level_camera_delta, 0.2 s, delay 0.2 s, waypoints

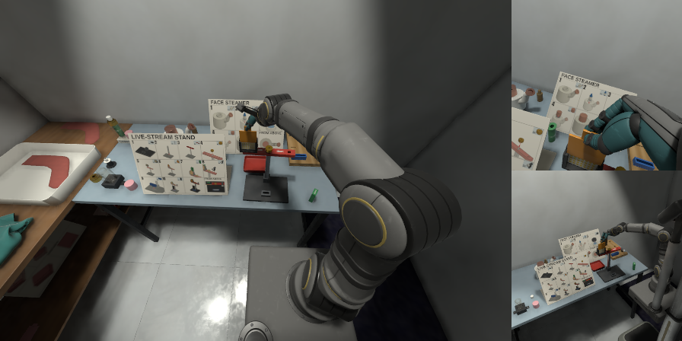R -28 385 508, -50 86 13, 21 -2 98, 0, tips 13 31 104, 20 42 105, 6 44 105. Base. Head 2 52. Camera 1543, 0 78 62, 100 0 0

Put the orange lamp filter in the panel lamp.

R499532500t503510497i499498498m499496498 B499500500 E499499
